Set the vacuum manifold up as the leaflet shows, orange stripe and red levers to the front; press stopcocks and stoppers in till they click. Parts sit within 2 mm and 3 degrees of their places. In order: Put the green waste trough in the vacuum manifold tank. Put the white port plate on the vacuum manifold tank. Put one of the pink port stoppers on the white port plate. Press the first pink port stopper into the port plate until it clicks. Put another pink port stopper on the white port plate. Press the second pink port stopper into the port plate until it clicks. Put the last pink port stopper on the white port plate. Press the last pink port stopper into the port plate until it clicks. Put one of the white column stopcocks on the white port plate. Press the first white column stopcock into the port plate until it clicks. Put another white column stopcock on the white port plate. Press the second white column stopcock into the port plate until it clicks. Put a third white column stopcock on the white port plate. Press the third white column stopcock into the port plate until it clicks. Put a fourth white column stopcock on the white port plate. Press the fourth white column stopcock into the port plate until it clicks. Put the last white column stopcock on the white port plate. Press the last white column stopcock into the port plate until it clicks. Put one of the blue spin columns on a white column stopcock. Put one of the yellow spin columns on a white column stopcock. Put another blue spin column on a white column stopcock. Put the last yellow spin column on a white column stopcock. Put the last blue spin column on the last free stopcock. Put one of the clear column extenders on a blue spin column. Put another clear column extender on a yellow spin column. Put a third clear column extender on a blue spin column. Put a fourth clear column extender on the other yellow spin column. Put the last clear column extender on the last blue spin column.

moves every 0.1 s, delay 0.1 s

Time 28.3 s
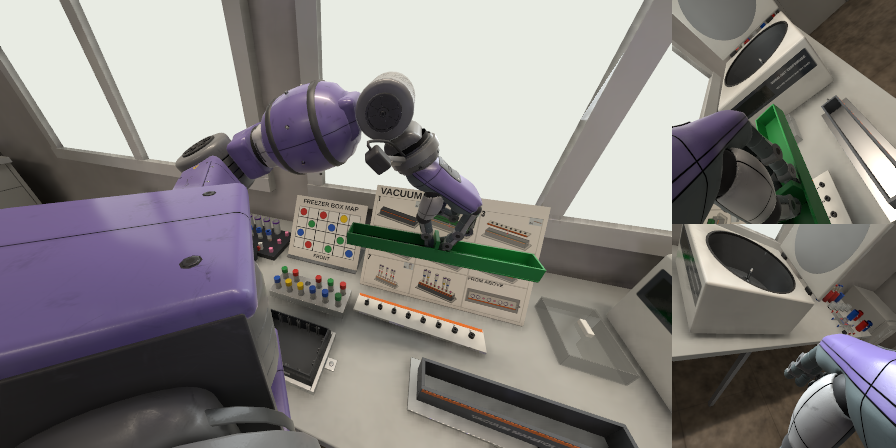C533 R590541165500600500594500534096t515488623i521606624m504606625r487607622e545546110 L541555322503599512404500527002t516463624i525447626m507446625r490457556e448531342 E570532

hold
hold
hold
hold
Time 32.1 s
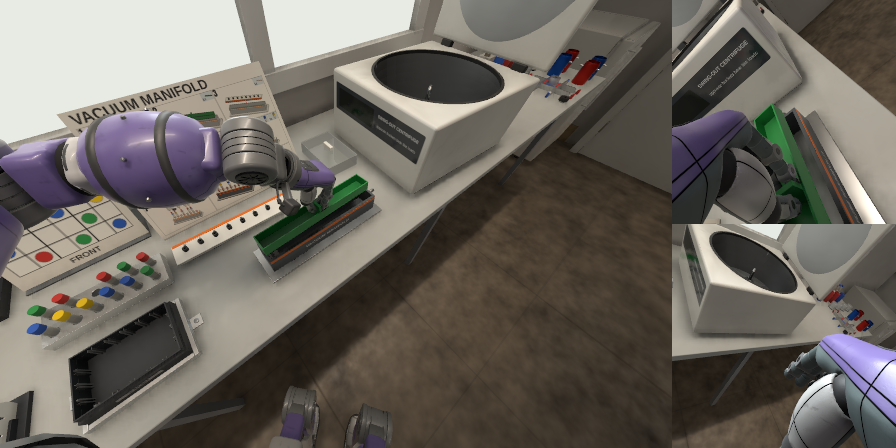C555 R598532275500600500520500598096t515488623i521606624m504606625r487607622e622538208 L489596330491599509426500432002t516463624i525447626m507446625r490457556e402544292 E512554

hold
hold
L500502500501501501500
L502503500502502502500
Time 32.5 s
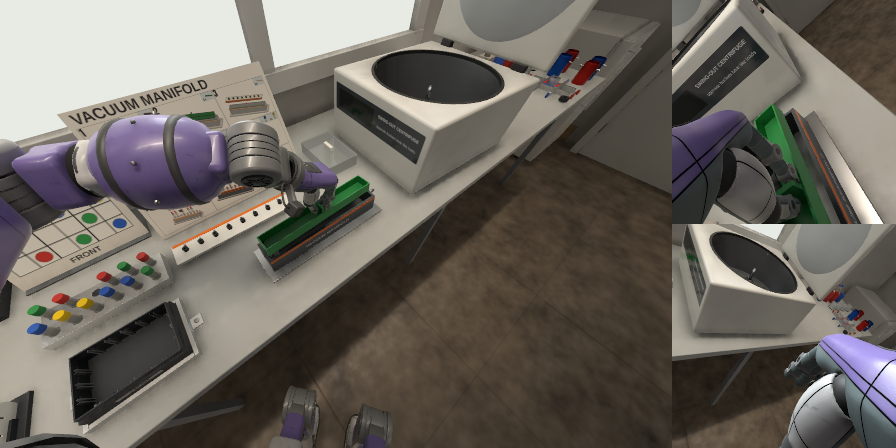C555 R598532275500600500520500598096t515488623i521606624m504606625r487607622e622538208 L489596330492599509426500432002t516463624i525447626m507446625r490457556e402544292 E512554

L503504500503502503500
L502503500503502503500
L502502499
hold
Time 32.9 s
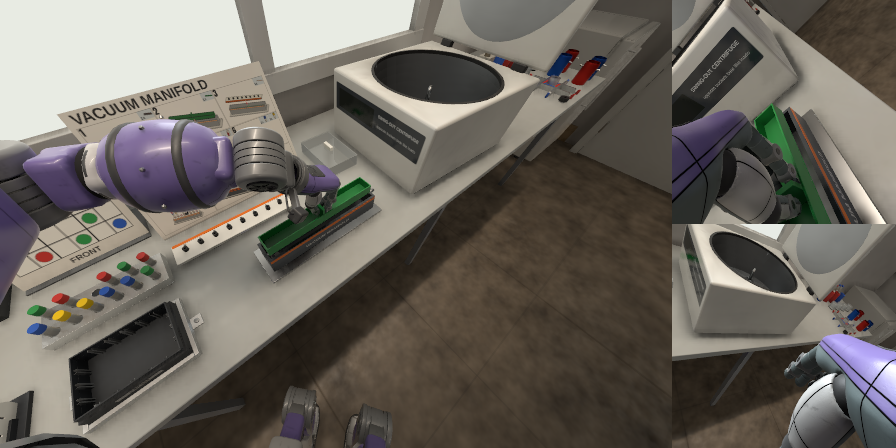C555 R598533275500600500520500598096t515488623i521606624m504606625r487607622e622538208 L490598330488598513424499434002t516463624i525447626m507446625r490457556e404545293 E512554

hold
hold
L500501501
L500503501
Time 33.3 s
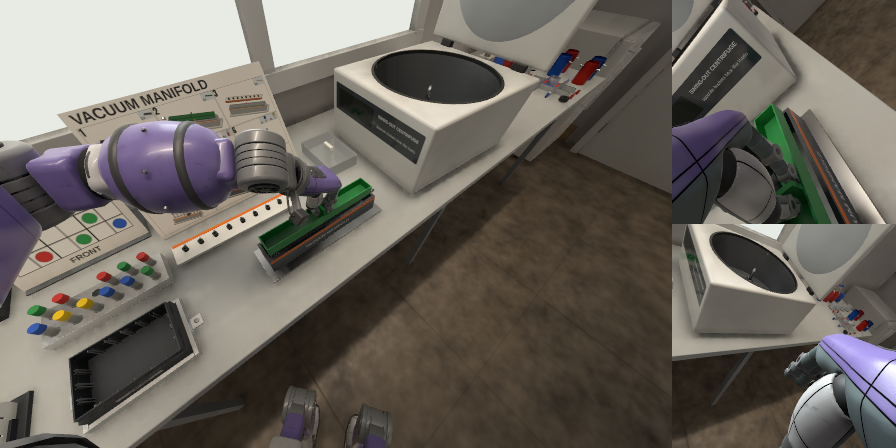C555 R598532275500600500520500598096t515488623i521606624m504606625r487607622e622538208 L490598330488598513424499435002t516463624i525447626m507446625r490457556e404545293 E512554

L500506500
L500508500
L500512500
L500517500
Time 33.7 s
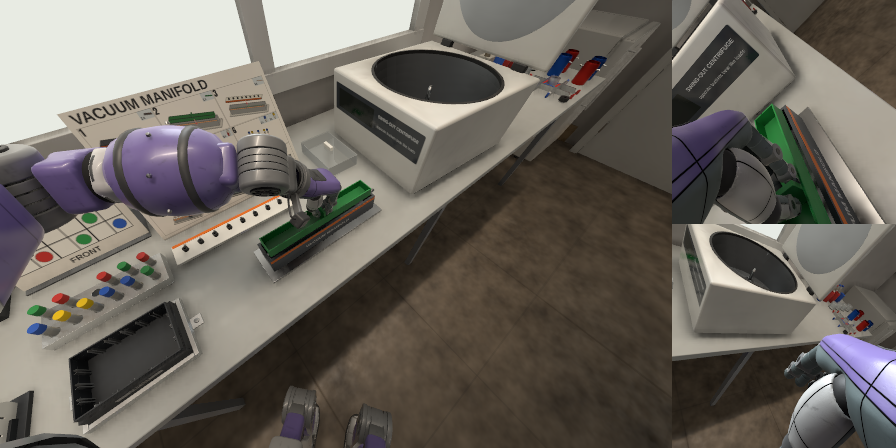C555 R598532275500600500520500598096t515488623i521606624m504606625r487607622e622538208 L490601331488598513424500435002t516463624i525447626m507446625r490457556e404547292 E512554

L500521500e501506499
L500523500
L500520500
L500514499
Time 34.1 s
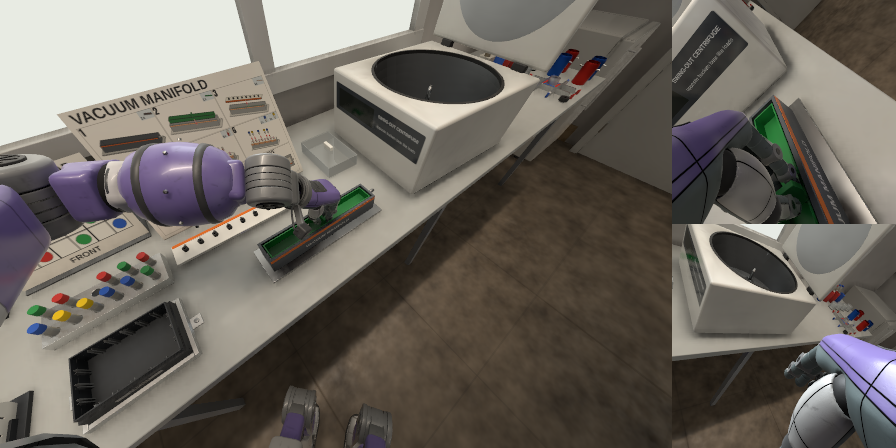C555 R598532275500600500520500598096t515488623i521606624m504606625r487607622e622538208 L490610330488598513424499435002t516463624i525447626m507446625r490457556e405550292 E512554

L500507500
hold
hold
hold
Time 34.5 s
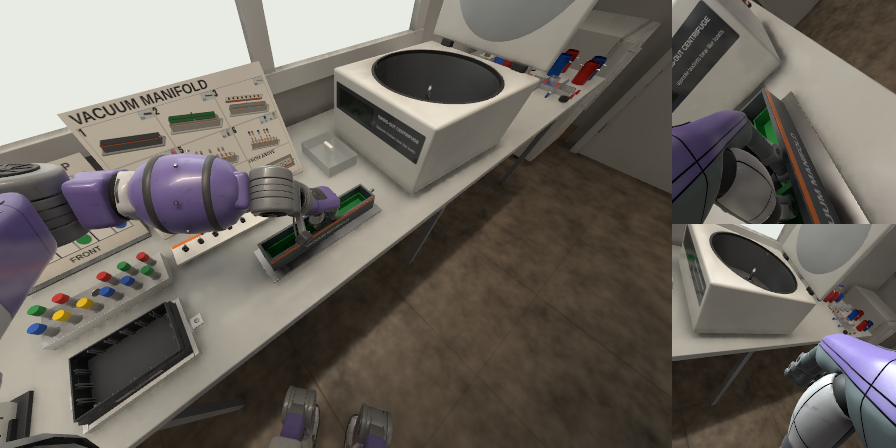C555 R598532275500600500520500598096t515488623i521606624m504606625r487607622e622538208 L490612330488598513424500435004t515465625i525446626m507446625r490457556e405551291 E512554

Lt501495498i499503499m499502499
Lt499500500i500501500m500501500
Lt500501500i500499500m500499500
Lt500501500i500498500m501498500
Lt500502500i500497500m500497500
Lt500503500i500496500m500497500
Lt500508500i501488499m500492500r500501504
Lt500512500i500481499m500487500r500501505
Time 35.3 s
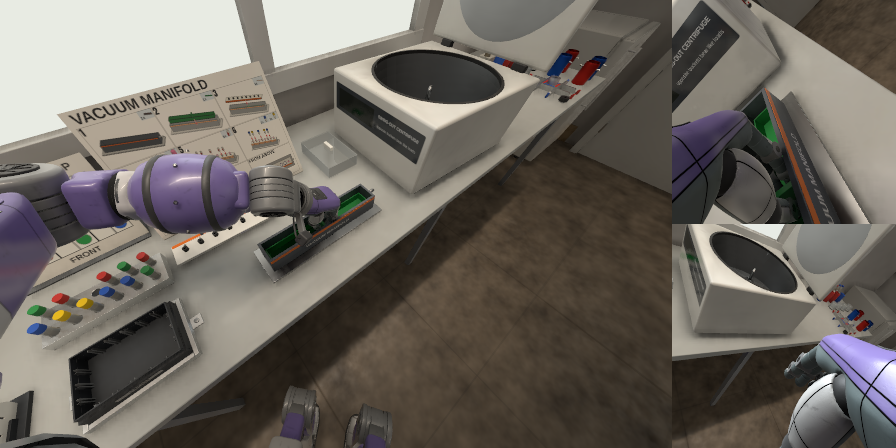C555 R598532275500600500520500598096t515488623i521606624m504606625r487607622e622538208 L490612330488598513424499435009t515467625i525443626m507443625r490457556e405551291 E512554

Lt500516500i500477498m500483501r500501505
Lt500518500i499472497m499481501r500501505
Lt500518500i497478498m499481500r500501505
Lt500514500i499489501m499485500r500501504
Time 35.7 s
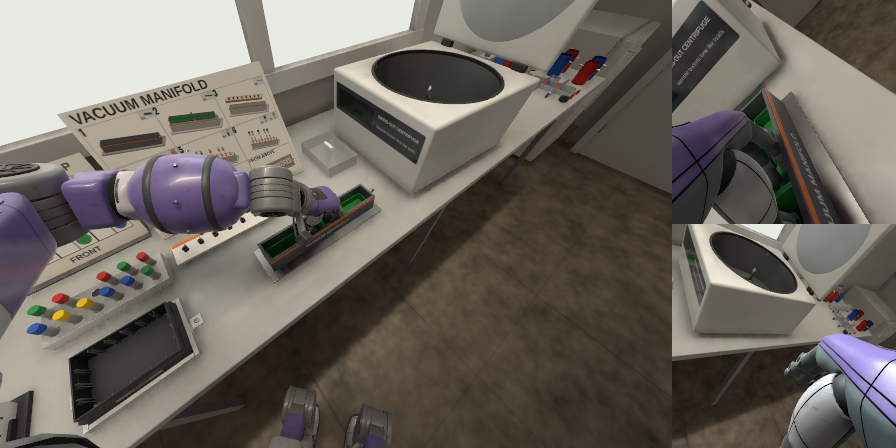C555 R598532275500600500520500598096t515488623i521606624m504606625r487607622e622538208 L490612330488598513424499435052t515485625i524415623m507422626r490459563e405551291 E512554

Lt500508499i500499502
Li501503502
Lt500501500i500503501
hold
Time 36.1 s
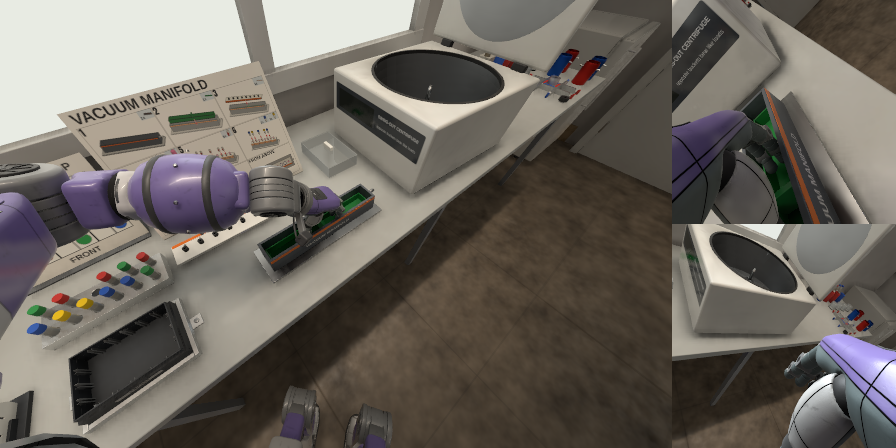C555 R598532275500600500520500598096t515488623i521606624m504606625r487607622e622538208 L490612330488598513424499435071t515496624i524410625m506411626r490459566e405551291 E512554

L500494500i500501500
L500484500
L499474500500501500500
L497470500499503500500
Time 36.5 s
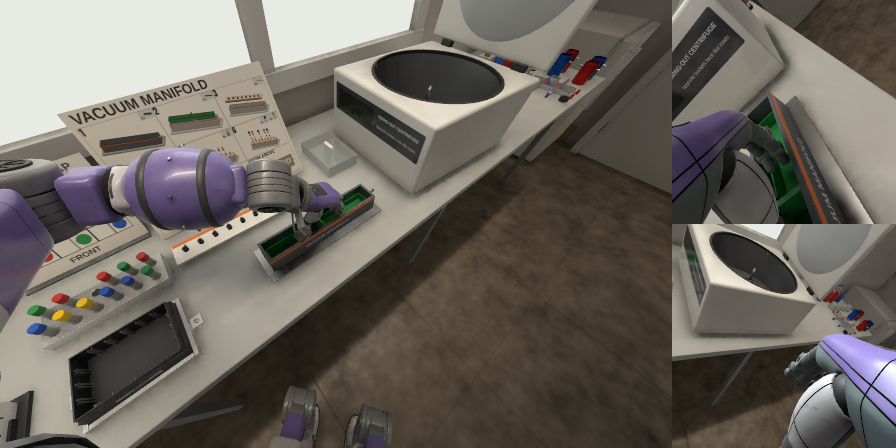C555 R598532275500600500520500598096t515488623i521606624m504606625r487607622e622538208 L490606330488598513424500435070t515496625i524411625m506411626r490459566e404549292 E512554

L488473501498510500500
L473483501497521501500
L463493501496529501500
L461500502496531500500
